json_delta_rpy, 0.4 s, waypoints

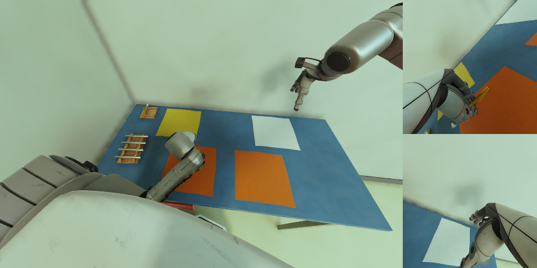R 670 -127 464, 0 0 -100, 100 0 0, 104, tips 9 -10 133, 25 112 135, 7 113 135, -11 113 131. L 424 234 208, -3 14 -99, -98 -20 0, 7, tips 16 -35 134, 24 -58 135, 7 -58 135, -11 -54 131. Base. Head 24 52. Camera 124 30 791, 56 25 -79, 41 -91 0

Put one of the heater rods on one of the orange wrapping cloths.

{"right": {"position": {"x": 0.1, "y": -0.1, "z": 0.0}, "rotation": {"roll": 0.0, "pitch": -0.1, "yaw": 0.0}}, "left": {"position": {"x": -4.5, "y": -25.3, "z": -25.3}, "rotation": {"roll": 0.0, "pitch": 0.3, "yaw": 5.2}, "grip": 0.00, "thumb": {"thumb_x": -2.0, "thumb_y": -16.1, "thumb_z": -5.0}, "index": {"index_x": -1.1, "index_y": 8.9, "index_z": -3.8}, "middle": {"middle_x": -0.6, "middle_y": 6.8, "middle_z": -3.6}, "ring": {"ring_x": 0.0, "ring_y": 1.1, "ring_z": -0.4}}, "base": {"forward": -0.1, "left": 0.0, "turn_left": 0.0}}
